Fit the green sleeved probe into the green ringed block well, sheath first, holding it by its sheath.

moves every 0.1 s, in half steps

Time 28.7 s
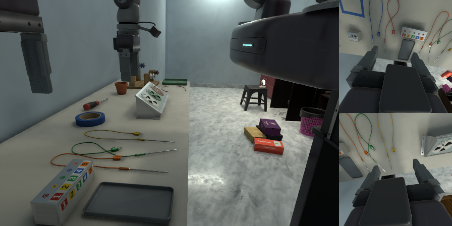C519 R469530415501600500509500600094e508415408 L451519311501600500510500600094e497409307

R502498500500500500497 L502498500
R507504491500498498500
R515512478501494494493
R527524462502488488500
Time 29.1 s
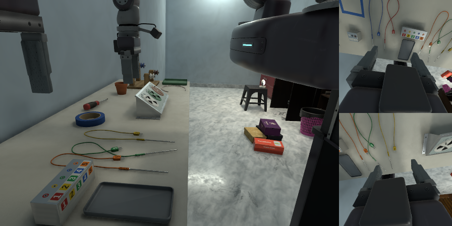C519 R470531413503600500507500600084e507416406 L451519311501600500510500600094e497409307

R537534445502482484493
R544542434501480480500
R547544429501478478494
R547550429501478478500
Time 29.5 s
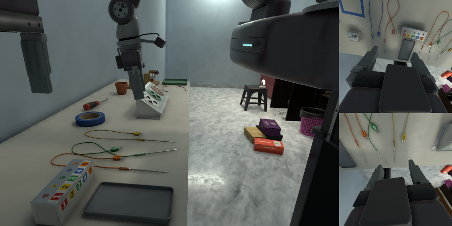C519 R480541398519598504490498600071e502422398 L451519311501600500510500600094e497409307

R546558432501478478495
R541568440501480480500
R534576451502482482497
R527578462500484484500
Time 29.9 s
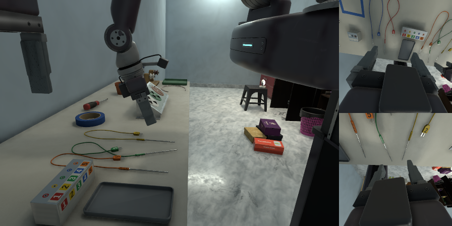C519 R487554387532594509477498597063e495435387 L451519311501600500510500600094e497409307

R522576471500486488500
R518564480499490492500
R512544486499492494500
R507524491
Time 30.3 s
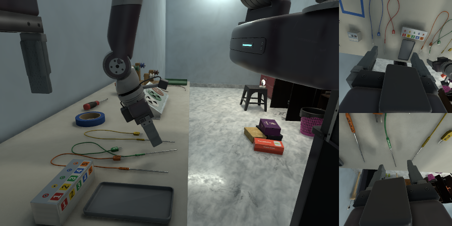C519 R491568382539591513468500595063e491449381 L451519311501600500510500600094e497409307

hold
R502500500
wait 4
R502498502
hold
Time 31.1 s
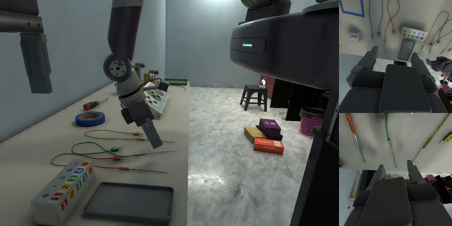C519 R491569382538591513468500595063e491450380 L451519311501600500510500600094e497409307

hold
R502500500500500500460
R504516498500500500460
R506530497500502500468
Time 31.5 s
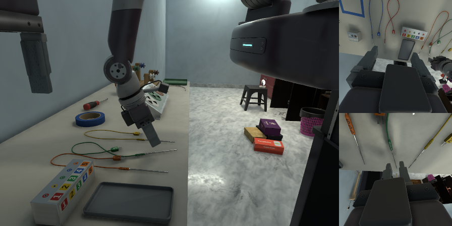C519 R491570382538591513468500595023e491452380 L451519311501600500510500600094e497409307

R506536497
R504532498
R504522499
R502512502
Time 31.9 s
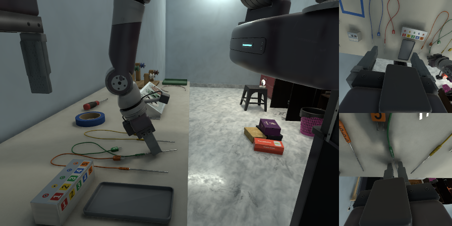C519 R492577381539591513469500595016e490458380 L451519311501600500510500600094e497409307

hold
R500500500
hold
hold
R502500500500500500484
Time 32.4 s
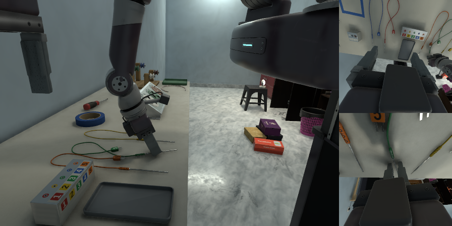C519 R492578381539591513469500595012e490459380 L451519311501600500510500600094e497409307

hold
hold
hold
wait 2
R493486495498500502500
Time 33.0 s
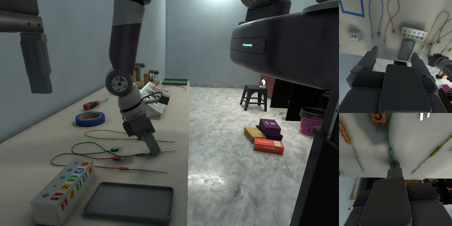C519 R492578381539591513469500595001e490459380 L451519311501600500510500600094e497409307

R484470486497500506500
R475454477494500517500
R470448472491500527500
R468448468490500534500
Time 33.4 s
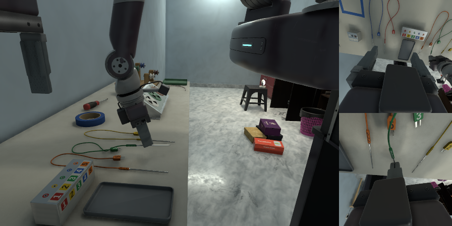C519 R486570377527596509469500595001e493448378 L451519311501600500510500600094e497409307

R465450466488500534500
R465454464486498534500
R465458464486496534500
R465460460489494536500
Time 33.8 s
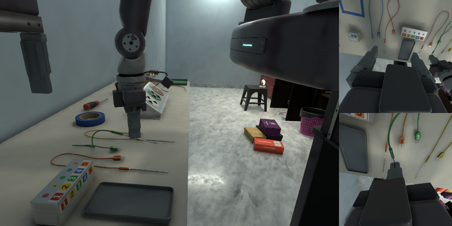C519 R478559368498600499467500594001e499436377 L451519311501600500510500600094e497409307

R462462459489492536500
R464464458486492534500e540484499 Le496502501
R465466460486492534500e545492502 Le496500501
R464470458486492534500
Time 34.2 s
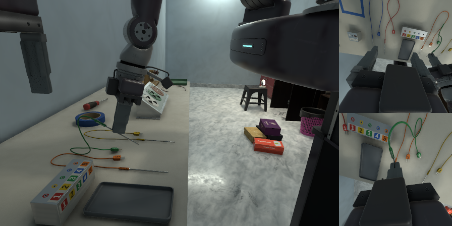C519 R469552359473596489462500592001e507432376 L451519311501600500510500600094e497409307

R464472456484492534500
R464474456484492534500
R466478458484494534500
R467480462484494534500
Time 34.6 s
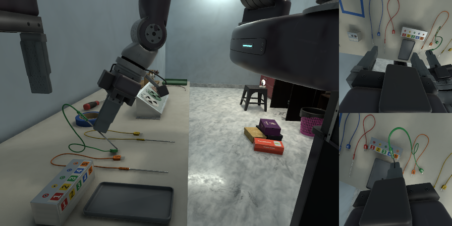C519 R461547350452585477457500590001e510432374 L451519311501600500510500600094e497409307

R469484464482496535500
R471488465482498533500
R474490469482502535500
R476494473484508534500
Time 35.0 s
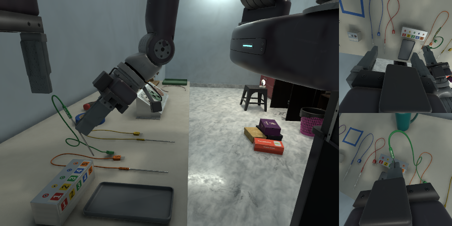C519 R455545344435569469456500590001e511438372 L451519311501600500510500600094e497409307

R479498475484510534500
R483504476486512532500
R483508478486512532500
R485512480489508528500
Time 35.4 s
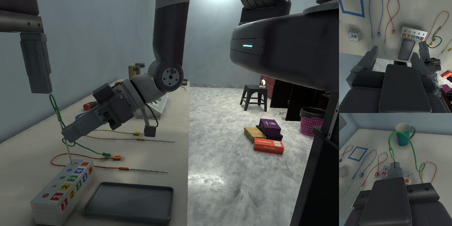C519 R450546338417546469465500594001e511450366 L451519311501600500510500600094e497409307

R488514481492504519500
R493512489
R499504496498500502500
hold
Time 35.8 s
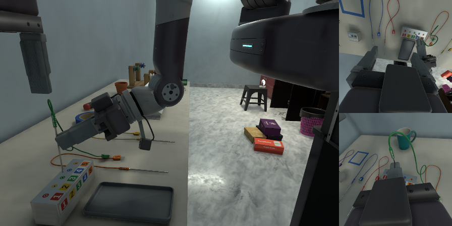C519 R448547336414540469466500594001e511457363 L451519311501600500510500600094e497409307

hold
R500504500
R498510500
R500510500
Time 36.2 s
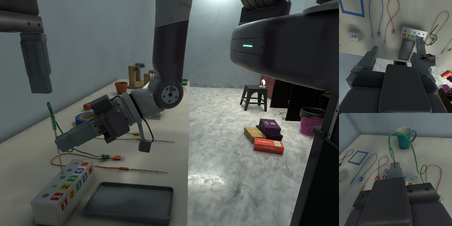C519 R448549336414540469466500594001e511458363 L451519311501600500510500600094e497409307

R502508500
hold
hold
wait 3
R502500502
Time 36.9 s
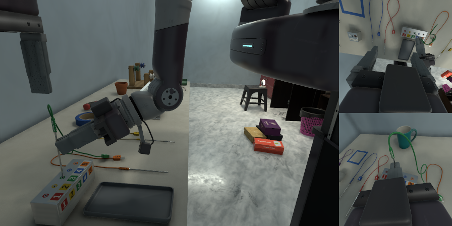C519 R448550336414540469466500594001e511459363 L451519311501600500510500600094e497409307

R502504502
R502506500
hold
R502500502
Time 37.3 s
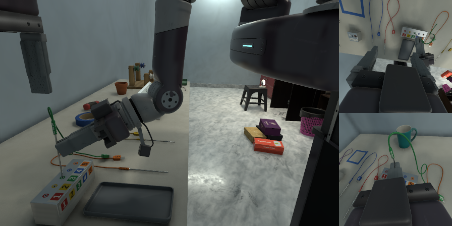C519 R448551335414540469466500594001e511460363 L451519311501600500510500600094e497409307

hold
hold
R502508502500500500504
R502516502
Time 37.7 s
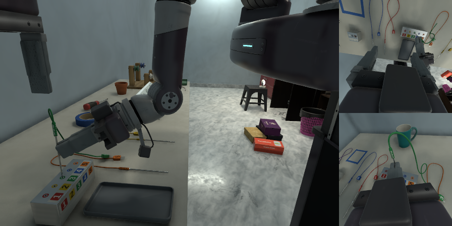C519 R448552336414540469466500594002e511461363 L451519311501600500510500600094e497409307

R502520502
R502522502
R502522500
R504522501
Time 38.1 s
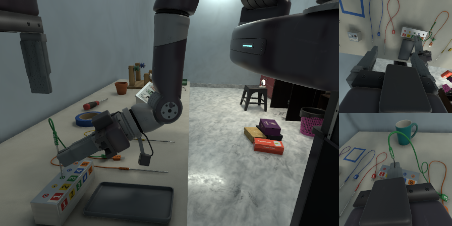C519 R448557335414540469466500594002e510466362 L451519311501600500510500600094e497409307

R504518501
R504512501
R504510501
R502508502
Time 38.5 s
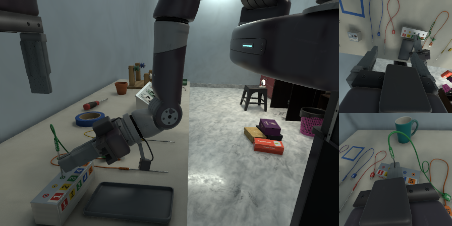C519 R448560336414540469466500594002e510469362 L451519311501600500510500600094e497409307

hold
R504502501
hold
hold
R502502502500500500528
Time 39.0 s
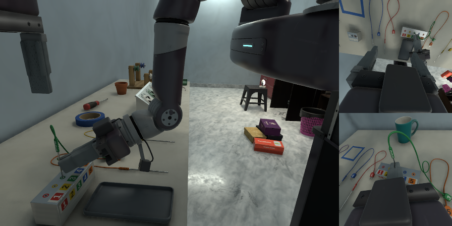C519 R448560335414539469466500594002e510470362 L451519311501600500510500600094e497409307

hold
hold
hold
R511496505
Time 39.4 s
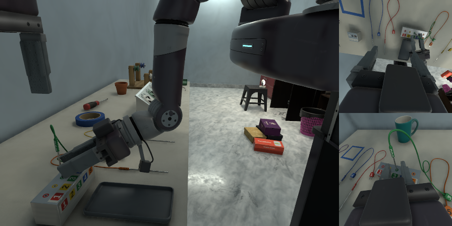C519 R448561335414539469466500594030e510470362 L451519311501600500510500600094e497409307

R525492509
R538486513
R549482518
R553474519
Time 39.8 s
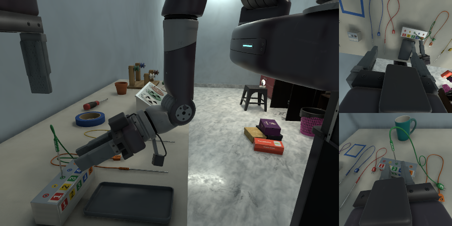C519 R456558339414540469466500594030e512467362 L451519311501600500510500600094e497409307

R553464519
R547462518500500500500
R536470513
R521482507
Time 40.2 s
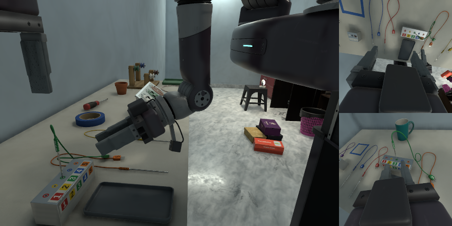C519 R465551342414540469466500594030e517459362 L451519311501600500510500600094e497409307

R508492503
hold
hold
hold
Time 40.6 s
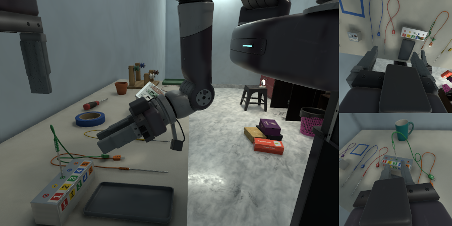C519 R465551342414540469466500594030e517459362 L451519311501600500510500600094e497409307

hold
hold
hold
hold
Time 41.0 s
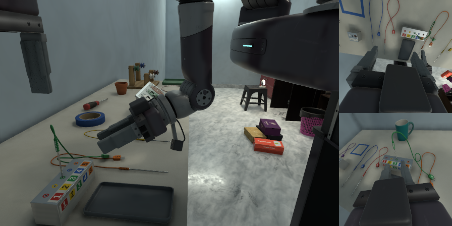C519 R465551342414540469466500594030e517459361 L451519311501600500510500600094e497409307

hold
hold
hold
hold
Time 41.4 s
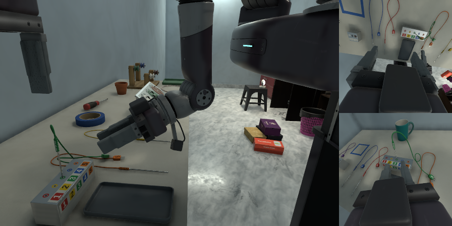C519 R465551342414540469466500594030e517459361 L451519311501600500510500600094e497409307

done
